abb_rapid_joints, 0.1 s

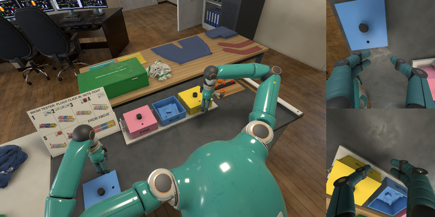R joints 137 85 -78 124 118 -95 -57, 403 -205 143, -1 0 -100, -60 80 1, 44, tips 0 -31 145, 12 30 147, -12 30 146. L joints 134 124 -78 126 -64 106 22, 328 411 152, 0 0 -100, 98 -21 0, 45, tips 0 31 146, 12 -31 147, -12 -31 147. Torso joints 336. Base. Camera -130 270 850, 66 -25 -71, -44 -90 -9
T_ROB_R: MoveAbsJ [136.6,85.0,-78.4,123.6,117.5,-94.8,-56.8], vmax, fine, tool0;
T_ROB_R: g_MoveTo 43.7;
T_ROB_R: Set_thumb [0.0,-30.8,145.4];
T_ROB_R: Set_index [11.5,30.1,146.6];
T_ROB_R: Set_middle [-11.5,30.0,146.5];
T_ROB_L: MoveAbsJ [134.4,124.2,-78.3,125.8,-64.1,105.6,22.2], vmax, fine, tool0;
T_ROB_L: g_MoveTo 45.2;
T_ROB_L: Set_thumb [0.0,31.5,145.7];
T_ROB_L: Set_index [11.5,-30.7,146.9];
T_ROB_L: Set_middle [-11.5,-30.9,146.7];
Set_torso [336.3];
Set_base [0.0,0.0,0.0];

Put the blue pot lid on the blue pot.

T_ROB_R: g_MoveTo 43.9;
T_ROB_R: Set_thumb [0.0,-30.7,145.4];
T_ROB_R: Set_index [11.5,30.6,146.5];
T_ROB_R: Set_middle [-11.5,30.5,146.4];
T_ROB_L: MoveAbsJ [132.4,130.5,-79.4,126.2,-66.1,104.8,20.1], vmax, fine, tool0;
T_ROB_L: g_MoveTo 45.5;
T_ROB_L: Set_thumb [0.0,31.4,145.7];
T_ROB_L: Set_index [11.5,-30.0,146.9];
T_ROB_L: Set_middle [-11.5,-30.7,146.6];
